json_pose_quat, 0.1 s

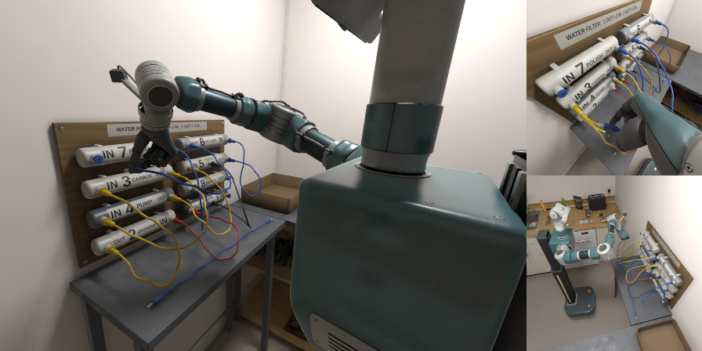R 584 54 355, 33 41 -85, 45 -86 -25, 2, tips 15 35 124, 16 58 124, 6 45 62, -10 43 56, -22 42 51. Base. Camera 7 312 505, 58 -77 -27, -79 -61 5
{"arm": {"position": [0.584, 0.054, 0.355], "rotation": [0.176, -0.941, -0.199, -0.210], "gripper": 0.002, "thumb": [0.015, 0.035, 0.124], "index": [0.016, 0.058, 0.124], "middle": [0.006, 0.045, 0.062], "ring": [-0.010, 0.043, 0.056], "little": [-0.022, 0.042, 0.051]}, "base": [0.000, 0.000, 0.000]}

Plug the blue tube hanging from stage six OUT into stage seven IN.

{"arm": {"position": [0.604, 0.061, 0.358], "rotation": [0.164, -0.947, -0.159, -0.225], "gripper": 0.000, "thumb": [0.016, 0.045, 0.121], "index": [0.017, 0.048, 0.121], "middle": [0.006, 0.045, 0.063], "ring": [-0.011, 0.042, 0.056], "little": [-0.021, 0.041, 0.051]}}
